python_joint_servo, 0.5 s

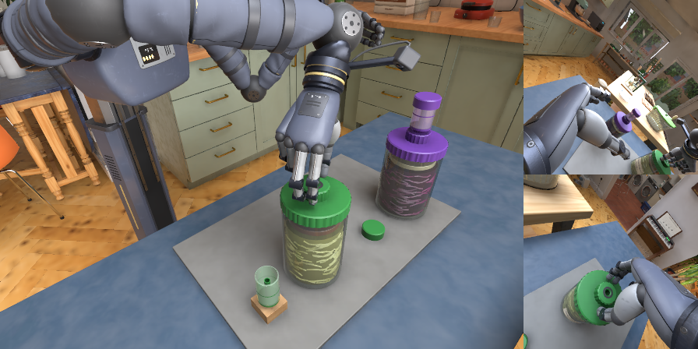R joints 104 19 -113 71 84 -105 138, 614 -205 209, 0 0 -100, -1 -100 0, 54, tips 15 12 124, 24 81 125, 6 81 125, -10 42 60, -22 40 54. L joints 19 21 23 120 64 -74 59, 544 261 330, 37 -91 -19, -93 -38 2, 96, tips 15 12 123, 21 -106 124, 4 -106 125, -13 -107 122, -28 -104 102. Torso joints 698. Base. Camera 736 -572 498, -42 70 -58, 88 47 -6
right.servo_j([1.808, 0.324, -1.973, 1.240, 1.466, -1.835, 2.400])
right.gripper.move(0.054)
right.move_thumb(0.015, 0.012, 0.124)
right.move_index(0.024, 0.081, 0.125)
right.move_middle(0.006, 0.081, 0.125)
right.move_ring(-0.010, 0.042, 0.060)
right.move_little(-0.022, 0.040, 0.054)
left.servo_j([0.325, 0.359, 0.401, 2.098, 1.116, -1.291, 1.030])
left.gripper.move(0.096)
left.move_thumb(0.015, 0.012, 0.123)
left.move_index(0.021, -0.106, 0.124)
left.move_middle(0.004, -0.106, 0.125)
left.move_ring(-0.013, -0.107, 0.122)
left.move_little(-0.028, -0.104, 0.102)
torso.move(0.698)
base.move(0.000, 0.000, 0.000)

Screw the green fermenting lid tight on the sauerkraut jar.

right.servo_j([1.908, 0.621, -2.022, 1.700, 1.155, -1.331, 1.706])
right.gripper.move(0.053)
right.move_index(0.024, 0.082, 0.125)
right.move_ring(-0.010, 0.041, 0.065)
right.move_little(-0.022, 0.040, 0.058)
left.servo_j([0.324, 0.359, 0.401, 2.098, 1.115, -1.290, 1.030])
